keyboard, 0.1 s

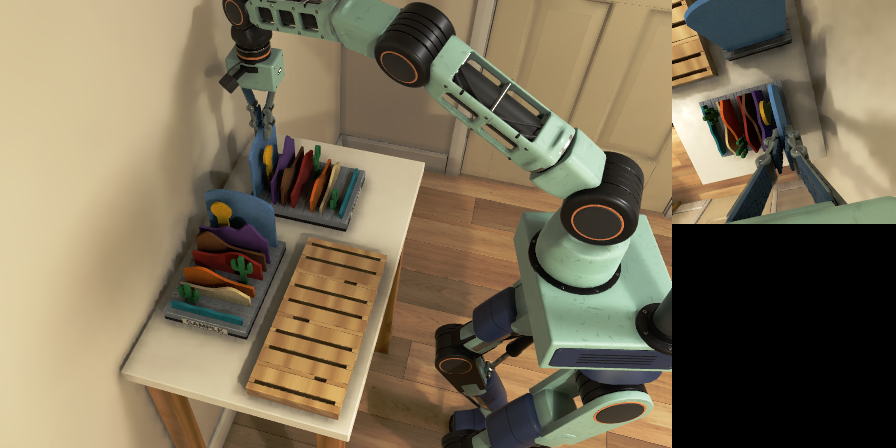R -146 867 1008, 1 100 -1, -96 1 27, 5. Base. Camera 1823, 0 76 65, 100 0 0

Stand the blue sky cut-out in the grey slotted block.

> f2 w1 x5
